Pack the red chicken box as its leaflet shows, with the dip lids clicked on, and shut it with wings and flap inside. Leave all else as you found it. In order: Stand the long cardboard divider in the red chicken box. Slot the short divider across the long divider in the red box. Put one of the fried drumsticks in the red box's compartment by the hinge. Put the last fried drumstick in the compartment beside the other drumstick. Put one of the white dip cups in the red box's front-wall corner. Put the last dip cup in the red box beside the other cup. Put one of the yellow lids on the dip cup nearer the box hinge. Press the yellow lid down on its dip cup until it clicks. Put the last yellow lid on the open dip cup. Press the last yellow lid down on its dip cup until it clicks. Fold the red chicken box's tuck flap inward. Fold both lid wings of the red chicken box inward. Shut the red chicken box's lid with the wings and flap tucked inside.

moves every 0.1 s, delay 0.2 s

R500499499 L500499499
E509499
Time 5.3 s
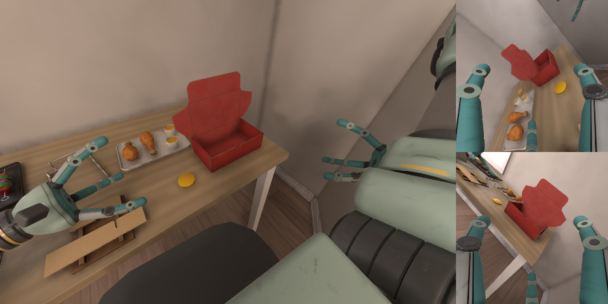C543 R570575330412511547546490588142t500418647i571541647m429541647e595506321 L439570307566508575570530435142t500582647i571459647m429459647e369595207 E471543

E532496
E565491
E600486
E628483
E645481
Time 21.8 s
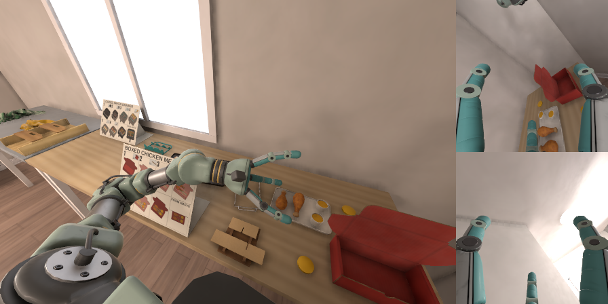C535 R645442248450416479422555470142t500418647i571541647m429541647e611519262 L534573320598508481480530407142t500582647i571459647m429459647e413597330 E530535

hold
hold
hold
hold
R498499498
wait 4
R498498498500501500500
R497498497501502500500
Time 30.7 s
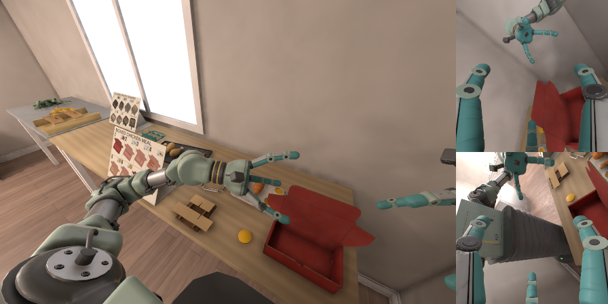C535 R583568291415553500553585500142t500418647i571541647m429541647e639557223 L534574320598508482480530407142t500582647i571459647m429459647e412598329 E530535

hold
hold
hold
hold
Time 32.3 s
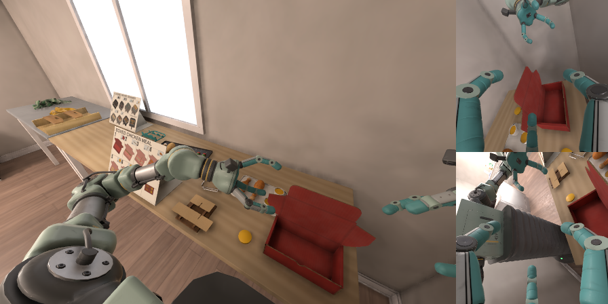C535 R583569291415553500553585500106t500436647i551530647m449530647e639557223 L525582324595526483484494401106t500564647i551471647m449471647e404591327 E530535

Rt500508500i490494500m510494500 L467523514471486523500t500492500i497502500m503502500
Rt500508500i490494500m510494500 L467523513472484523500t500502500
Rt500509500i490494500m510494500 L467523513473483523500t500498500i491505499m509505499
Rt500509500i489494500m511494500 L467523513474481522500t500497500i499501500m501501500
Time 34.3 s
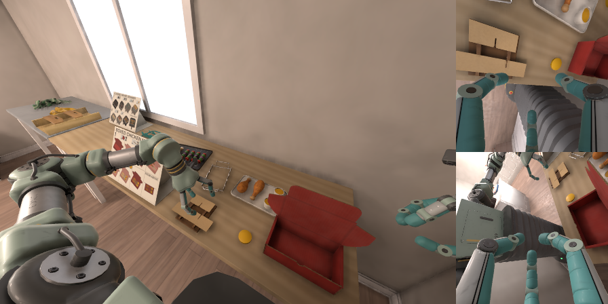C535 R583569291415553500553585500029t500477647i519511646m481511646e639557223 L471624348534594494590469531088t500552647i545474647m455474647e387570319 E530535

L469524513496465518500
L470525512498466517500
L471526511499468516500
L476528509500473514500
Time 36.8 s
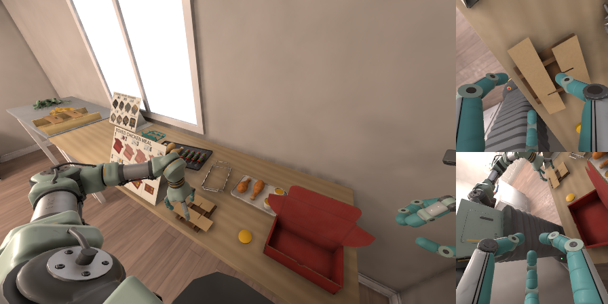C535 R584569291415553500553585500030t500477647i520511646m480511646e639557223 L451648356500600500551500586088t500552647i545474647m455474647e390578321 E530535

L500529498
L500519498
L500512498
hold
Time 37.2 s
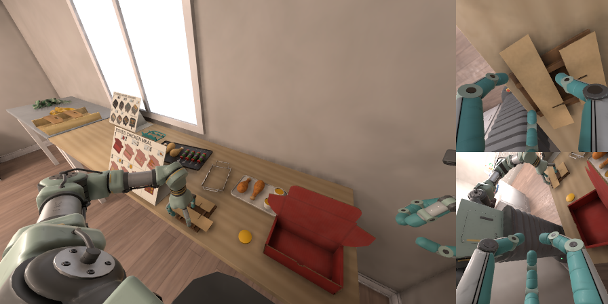C535 R584569291415553500553585500030t500477647i520511646m480511646e639557223 L451659355500600500551500586088t500552647i545474647m455474647e392583320 E530535

L500502499
hold
hold
L500499499
L500498499
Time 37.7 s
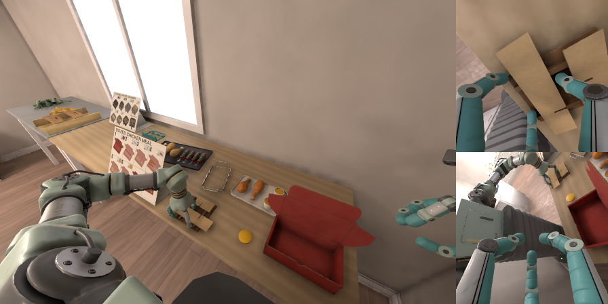C535 R584569291415553500553585500030t500477647i520511646m480511646e639557223 L451661355500600500551500586088t500552647i545474647m455474646e392584320 E530535

L500496499
L499494499
L499494499
L499495499
L500496499
hold
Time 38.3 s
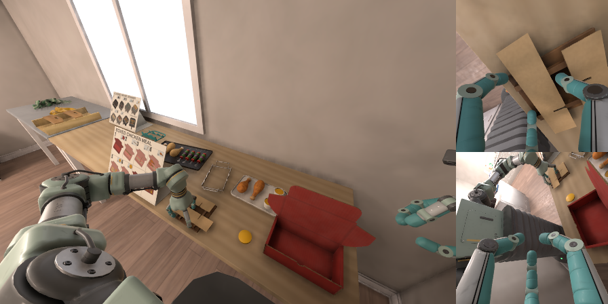C535 R584569291415553500553585500030t500477647i520511646m480511646e639557223 L451660355500600500551500586088t500552647i545474647m455474646e392583320 E530535

hold
hold
Lt500496500i496502500m504502500
Lt500488500i490506500m510506500
Lt500488500i490506500m510506500
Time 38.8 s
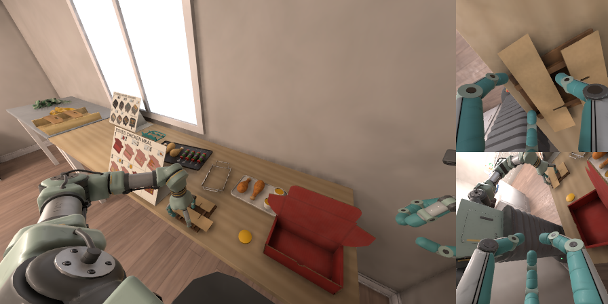C535 R584569291415553500553585500030t500477647i520511646m480511646e639557223 L451659355500600500551500586088t500552647i545474647m455474646e392583320 E530535

Lt500497500i497502500m503502500
Lt500496499i495503499m505503499
Lt500495499i493504499m507504499
hold
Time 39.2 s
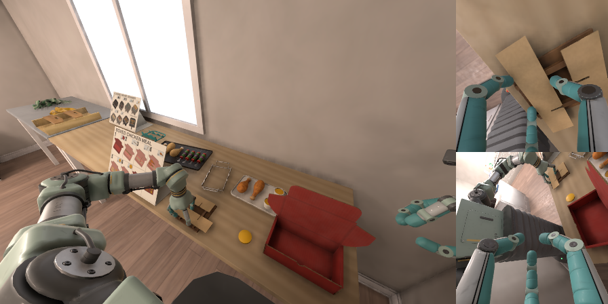C535 R584569291415553500553585500030t500477647i520511646m480511646e639557223 L451659355500600500551500586070t500543647i537478647m463478646e392583320 E530535

Lt500493499i493505499m506504499
Lm506505499
Lt500493499i494504499
Li495504499
hold
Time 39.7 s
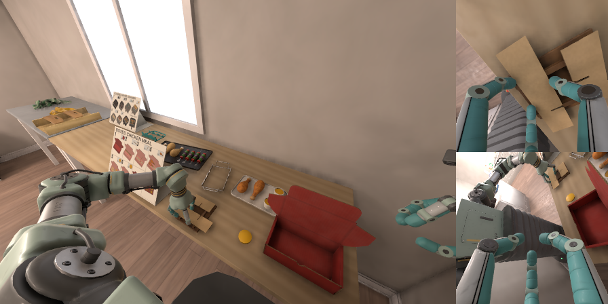C535 R584569291415553500553585500030t500477647i520511646m480511646e639557223 L451659355500600500551500586060t500541647i531480646m469480646e392583320 E530535

hold
Lt500494499i498503499m502503499
Lt500499499i503500500m497500500
Lt500505500i508497501m492497501
Lt500506500i509496501m491496501
Lt500506500i509497500m491497500
Lt500503500i505498500m495498500
Lt500501500i502500500m498499500
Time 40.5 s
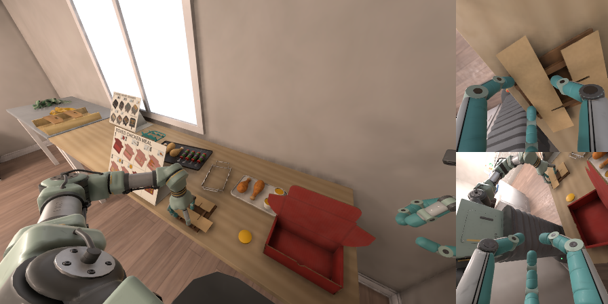C535 R584569291415553500553585500030t500477647i520511646m480511646e639557223 L451659355500600500551500586071t500544647i537478647m463478647e392583320 E530535

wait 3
L500499499
L500500499
hold
hold
L500500499
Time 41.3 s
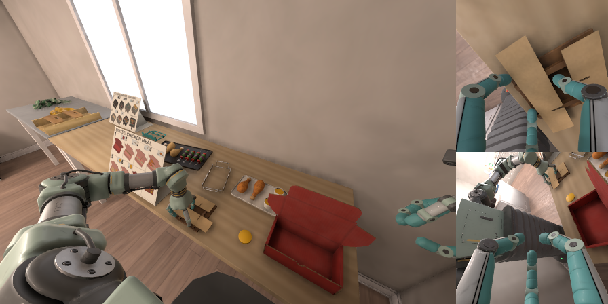C535 R584569291415553500553585500030t500477647i520511646m480511646e639557223 L451660355500600500551500586079t500547646i541477647m459476647e392583320 E530535

hold
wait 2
Lt500496500i496502500m504502500
Lt500493500i494503500m506503500
Lt500496499i495503499
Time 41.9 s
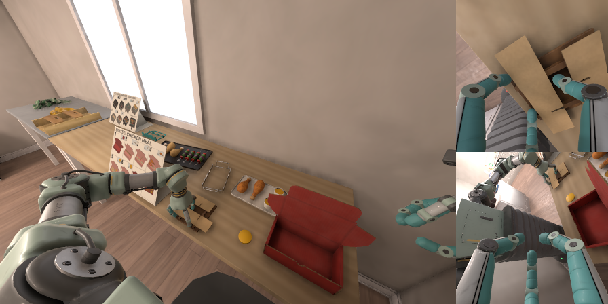C535 R584569291415553500553585500030t500477647i520511646m480511646e639557223 L451660355500600500551500586079t500547646i541477647m459476647e392584320 E530535

Lt500498500i498501500m502501500
Lt500501500m504503500
Lm504503500
Lm504503500
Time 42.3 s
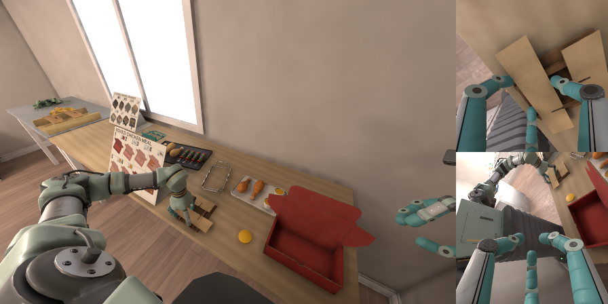C535 R584569291415553500553585500030t500477647i520511646m480511646e639557223 L451660355500600500551500586069t500543646i536479646m463478647e392584320 E530535

Lt500496499i495503499m503502499
Lt500493499i492504498m505503498
hold
Lt500492499i495504499m505504499
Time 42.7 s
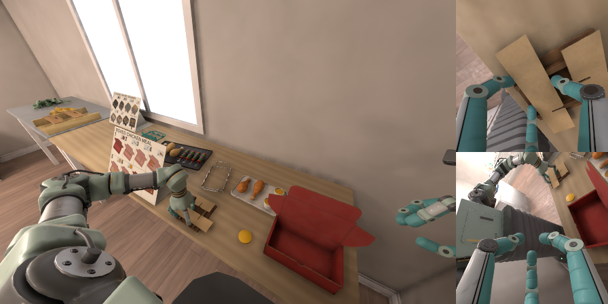C535 R584569291415553500553585500030t500477647i520511646m480511646e639557223 L451660355500600500551500586065t500543646i535480646m467480646e392584320 E530535

Li497504500m504505499
Li499504500
Li499505500m501506500
hold
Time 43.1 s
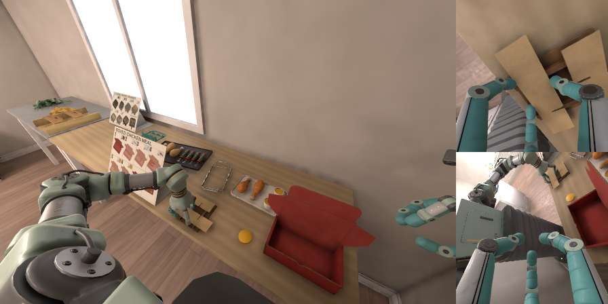C535 R584569291415553500553585500030t500477647i520511646m480511646e639557223 L451660355500600500551500586061t500542646i531480646m470480646e392584320 E530535

R498500502 L500497498
R494502509 L500496498
R487505521 L499490499
R479509536 L499484499
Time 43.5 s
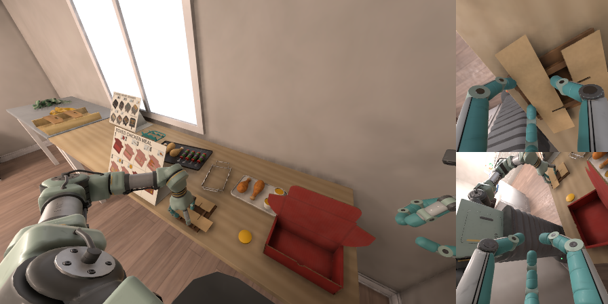C535 R583569291415553500553585500030t500477647i520511646m480511646e639557223 L451660355500600500551500586061t500542646i531481646m469481646e392584320 E530535

R473511548500499500500 L500473500
R469513554 L500462499t500493499i500505499
R471512550 L503451499500501500500
R477510539 L509444496500503499500
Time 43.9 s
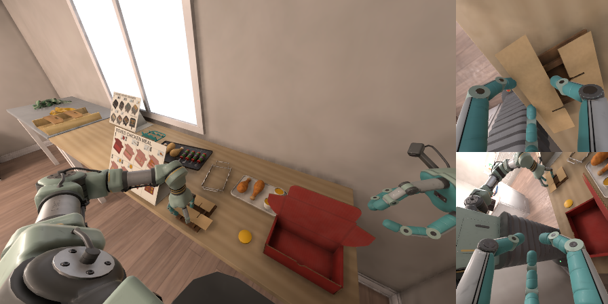C535 R577572303415553499553585500030t500477647i520511646m480511646e636559233 L451655355500600500551500586061t500542646i531481646m469481646e391582321 E530535

R485506525501500500500 L519441491500507497500
L531443486500511494500
L543446482500514492500
L552449480501517490500
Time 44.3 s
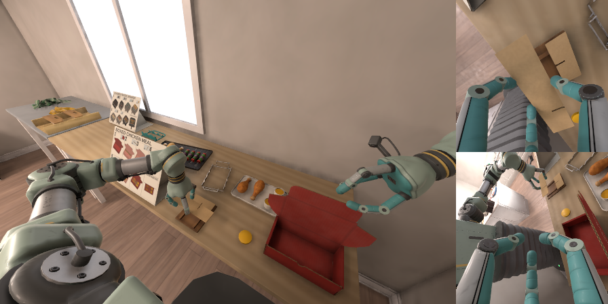C535 R570575315415553498553585500030t500477647i520511646m480511646e631560247 L455638354502600500554499584062t500543646i532481646m469481646e391575321 E530535

L557452479502518490500
L559454478502519490500
L561455478503520490500
L561457477503520489500
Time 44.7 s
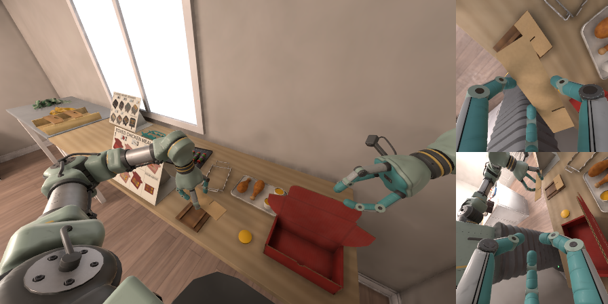C535 R569575316415553499553585501030t500477647i520511646m480511646e630560249 L471621349512599501568491572062t500543646i532481646m469481646e396575327 E530535

L562458477504519489500
L563460476505519489500
L564462476505519489500
L566464475506519489500
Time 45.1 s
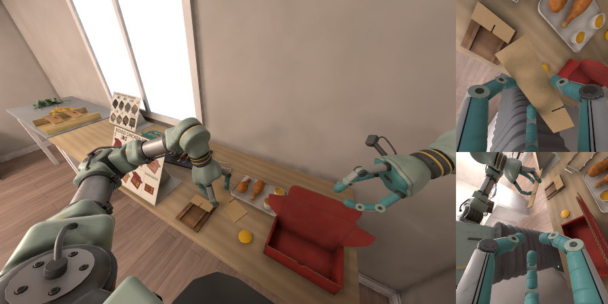C535 R569575316415553499553585501030t500477647i520511646m480511646e630560249 L491608342524597500581480555062t500543646i532481646m469481646e410576336 E530535

L566466475506519489500
L567468475507518489500
L567471475507518489500
L568473474508518489500e567495510
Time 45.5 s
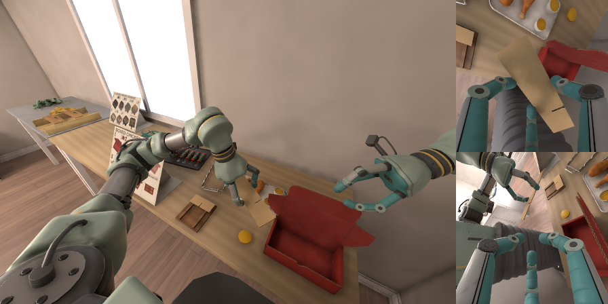C535 R569575316415553499553585501030t500477647i520511646m480511646e630560248 L513597335535594501587467536062t500543646i532481646m469481646e429574345 E530535

L567476475508517489500e566496505
L564479475508516490500e562496502
L555483479507513491500e551497499
L541487483506510493500
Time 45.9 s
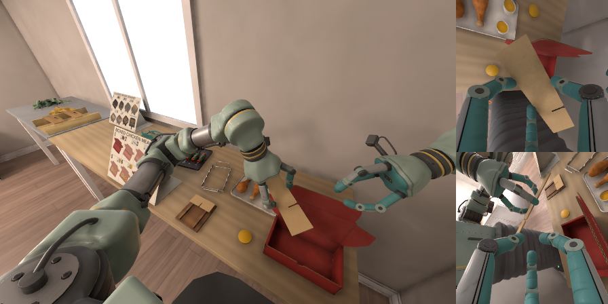C535 R569575316415553499553585501030t500477647i520511646m480511646e630560248 L535588327546589500588455515062t500543646i532481646m469481646e450571349 E530535

L526492489504506495500
L513495494
hold
hold
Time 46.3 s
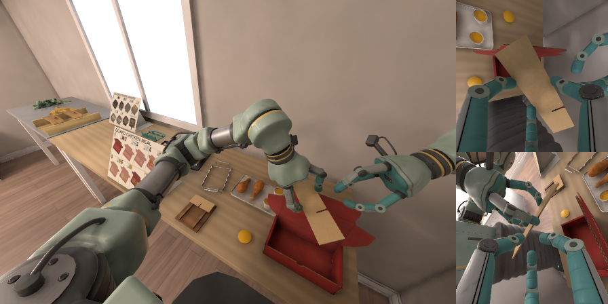C535 R569575316415553499553585501030t500477647i520511646m480511646e629560248 L549585322552585501585448502062t500543646i532481646m469481646e464570349 E530535

hold
hold
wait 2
L498499499
R498498499 L497499499
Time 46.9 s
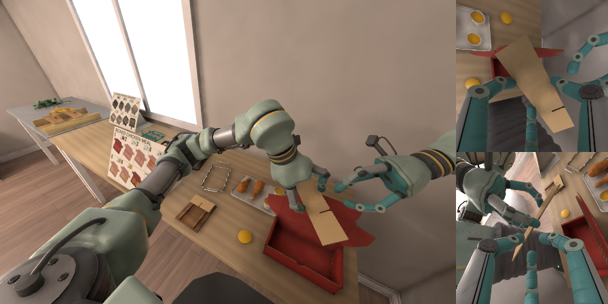C535 R569575316415553499553585501030t500477647i520511646m480511646e629560248 L550584322553585501585447502062t500543646i532481646m469481646e465570349 E530535

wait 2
R498499499
L499499499
hold
R497500499
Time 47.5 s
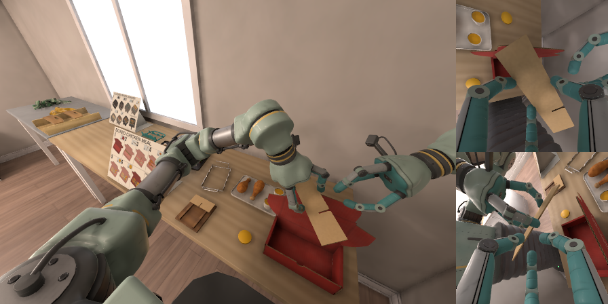C535 R569575316415553499553585501030t500477647i520511646m480511646e629560248 L549584322553585501585447502062t500543646i532481646m469481646e465570349 E530535

R492502499
R486506499
R478511499
R473515499
R472514499
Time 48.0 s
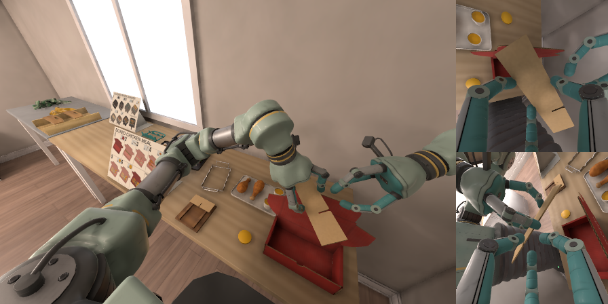C535 R567577316415553499553585501030t500477647i520511646m480511646e629561249 L549584322553585501585447502062t500543646i532481646m469481646e465570349 E530535

R476511499
R482506499
R488503498
hold
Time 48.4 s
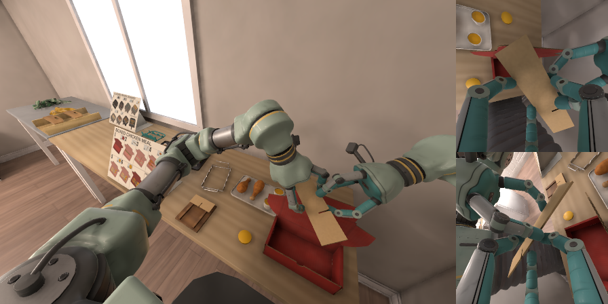C535 R559581316415553499553585501030t500477647i520511646m480511646e628565250 L549584322553585501585447502062t500543646i532481646m469481646e465570349 E530535

hold
hold
R499499499
hold
hold
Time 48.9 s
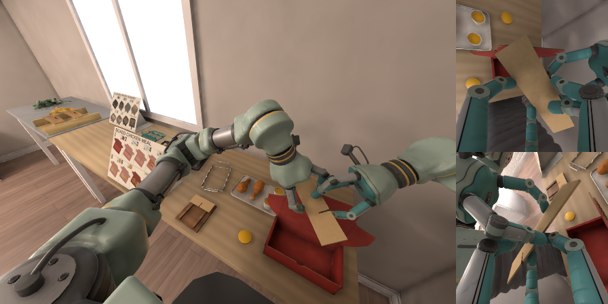C535 R557582316415553499553585501030t500477647i520511646m480511646e628566251 L549584322553585501585447502062t500543646i532481646m469481646e465570349 E530535

Rt500505500i496498500m504498500
hold
Rt500506500i496498500m504498500
Rt500506500i496498500m504498500
Rt500505500i496498500m504498500
Rt500506500i496498500m504498500
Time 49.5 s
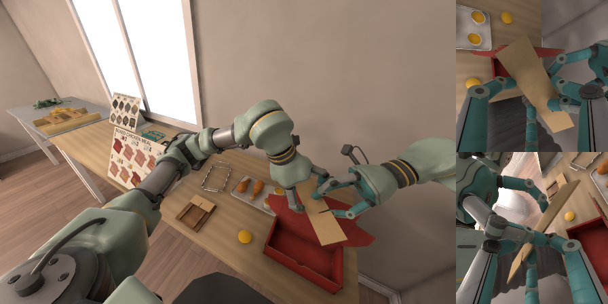C535 R557582316415553499553585501021t500482647i516509646m484509646e628566251 L549584322553585501585447502062t500543646i532481646m469481646e465570349 E530535

Rt500506500i496498500m504498500
Rt500506500i496497500m504497500
Ri496497500m504497500
Rt500500499i500500499m505497499
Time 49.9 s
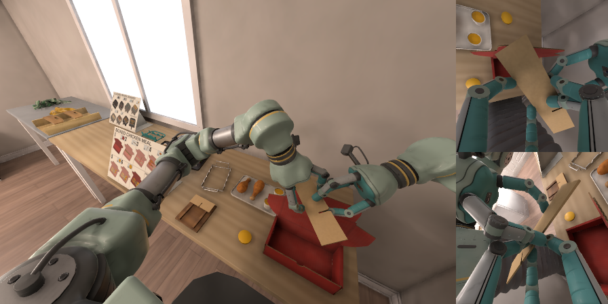C535 R557582316415553499553585501010t500490647i512507647m488508647e628566251 L549584322553585501585447502062t500543646i532481646m469481646e465570349 E530535

Ri501500499m506496499
Rm506496499
Rm505496499
Rt500505498i495497498m505496497
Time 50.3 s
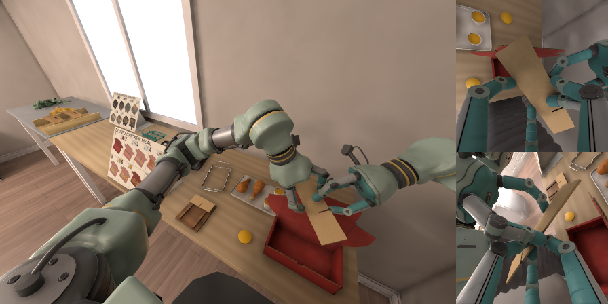C535 R557582316415553499553585501007t500490647i512507647m491506648e628566251 L549584322553585501585447502062t500543646i532481646m469481646e465570349 E530535

Rt500510495i490494495m509493493
Rt500513493i487492492m513491490
Ri490493494m511490491
hold
Ri492493495
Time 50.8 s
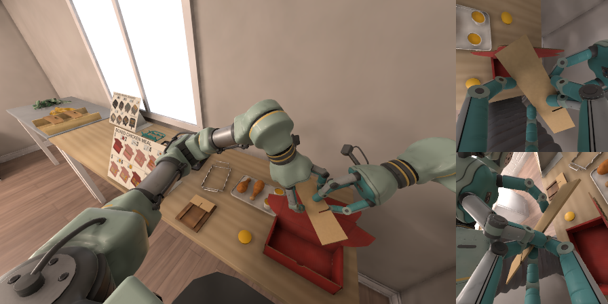C535 R557582316415553499553585501001t500491646i508506645m495505646e628566251 L549584322553585501585447502062t500543647i532481646m469481646e465570349 E530535

Rm510490492
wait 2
Lt500496499i500502500m501503499
Ri492492495m509489492 Lt500499500i499500500m500500501
Lt500501500i501499500m498499500
Lt500502500i503499500m497499500
Lt500504500i504498500m496498500
Lt500506500i508496500m491495500
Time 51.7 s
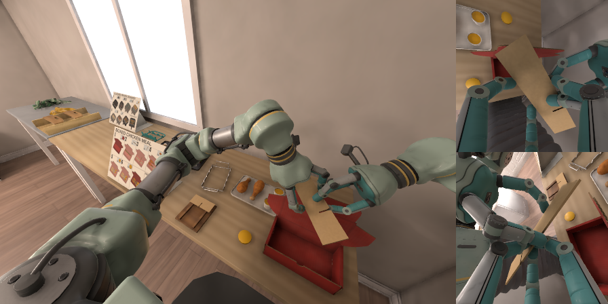C535 R557582316415553499553585501001t500491646i507505645m495505646e628566251 L549584322553585501585447502064t500545647i532480646m468480647e465570349 E530535

Lt500504500
Ri493492495m509488493 Lt500499500
Lt500498500i503499501m498499500
Lm499500500
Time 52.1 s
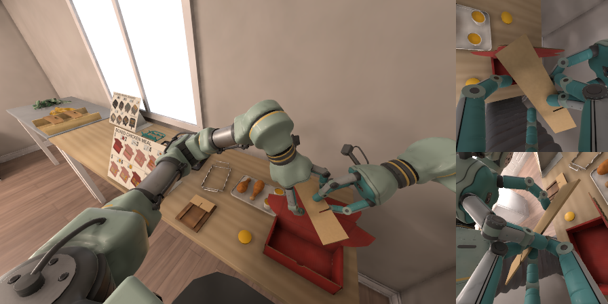C535 R557582316415553499553585501001t500491646i507505645m495505646e628566251 L549584322553585501585447502079t500550647i539477646m460476647e465570349 E530535

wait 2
L497495499
L494490499
Ri494492495m508488492 L487480499
R499498499500500499500 L480472500
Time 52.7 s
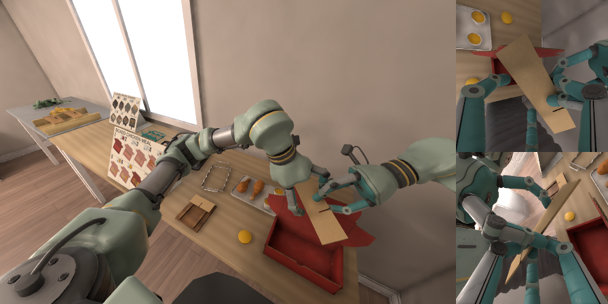C535 R557582316415553499553585501001t500491646i508505645m495504646e628566251 L549584322553585501585447502080t500548647i542476647m459476647e465570349 E530535

R500498499502499497500 L470469504499498501500
R502497499505496493500 L460473509497496503500
R505496498510492487500 L451489518495491506500
R508495498515488481500 L445506526493487508500e451504499
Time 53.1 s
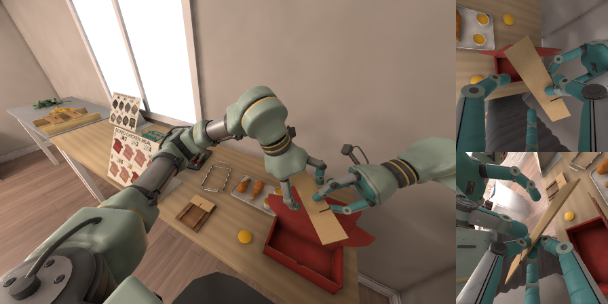C535 R557582316416554499554584501001t500491646i508504645m495504646e628566251 L544577322553585501585447502080t500548647i542476647m459476647e461565350 E530535

R510495498518484477500i495493496m507488493 L442523533492484510500
R512495498519481474500 L441533535491482511500
R512497497519478473500 L441539536491481512500
R513497497518477472500 L442542535492481512500
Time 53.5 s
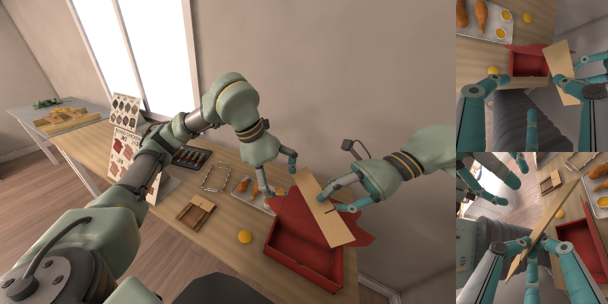C535 R560582316426567499566573519001t500490646i508504645m495504646e627558252 L528577330546589501587454516080t500548647i542476647m459476647e447564350 E530535

R513499497516475472500 L444545534493480512500
R514499497514475472500 L445547533493480512500
R514501497511474472500 L447549532494480512500
R513502497509473472500i496492496 L448550532495480512500
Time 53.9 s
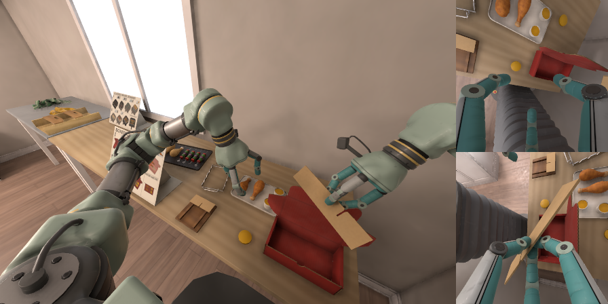C535 R565582315450587499575544549001t500490646i508504645m494504646e626546254 L509591341534594500587468538080t500548647i542476647m459476647e427569345 E530535

R512503497507473473500 L449552531496479512500
R511503497505475475500 L450553530496479511500e473514483
R509503497503480480500t500512494i490495494m512492492 L451555529497479511500e477516484
R507502497502485485500 L453556528498479511500
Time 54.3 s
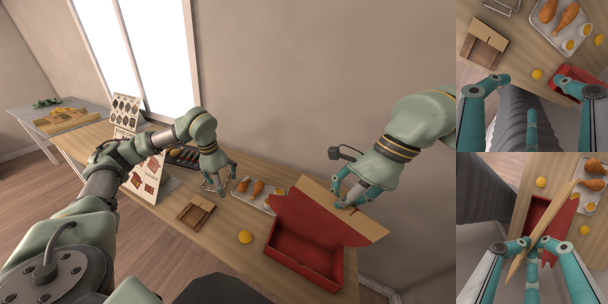C535 R570583315479598499566515574001t500490647i508504645m495504646e621534257 L492607352522598500579482559080t500548647i542476647m459476647e414573339 E530535

R504501498501491491500 L455556527499480512500
L458556526499481511500
L466553521499484509500
L474549515500488507500
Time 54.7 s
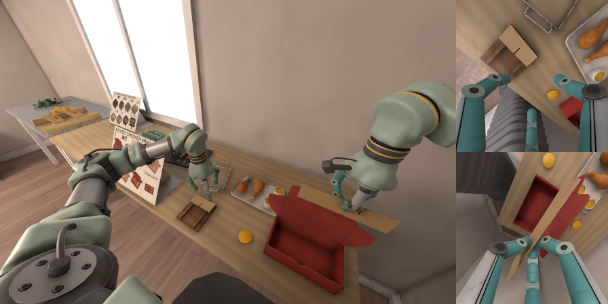C535 R573584314499600500551501586001t500491646i507505645m495505646e618527259 L476625362510600500564494576080t500548647i542476647m459476647e406577334 E530535

L485538508
L493527502
L498515500501499501500
hold
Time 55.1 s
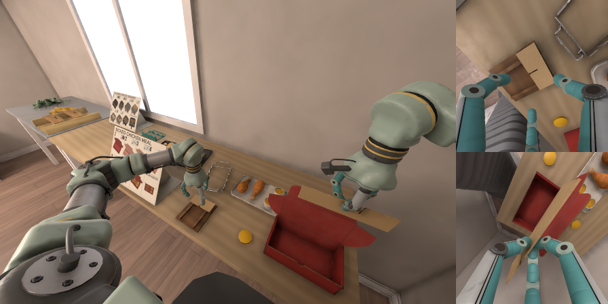C535 R574584314500600500550500586001t500491646i507505645m495505646e617527259 L466642368501600500552500585080t500548647i542476647m459476647e405582331 E530535

hold
hold
hold
hold
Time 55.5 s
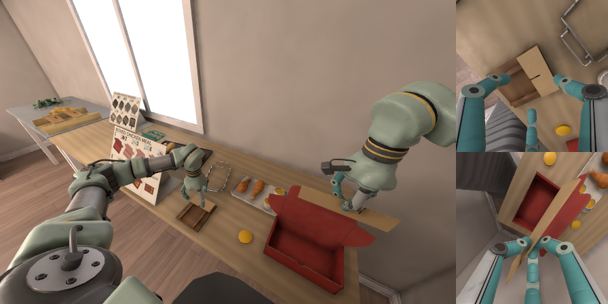C535 R573584314500600500550500586001t500491646i507505645m495505646e617527259 L465646368500600500552500586080t500548647i542476647m459476647e405584331 E530535

R501499498
R502499497 L502497498
hold
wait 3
Lt500510500i493504500m506503500
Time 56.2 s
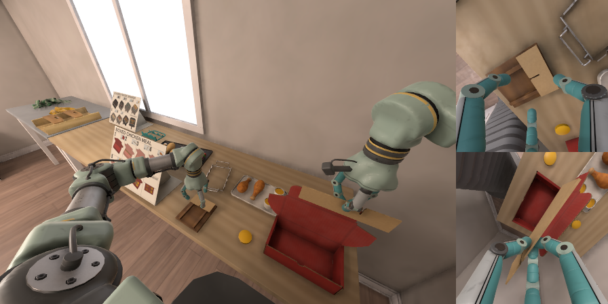C535 R574584314500600500550500586001t500491646i507505645m495505646e617527259 L465646368500600500552500586080t500548647i542476647m459476647e405584331 E530535

Li494503500m505503500
Lt500510499i494503500
Lt500507500i495503500m504503501
Li495503500m504503500
Lt500503500i495503500m505503500
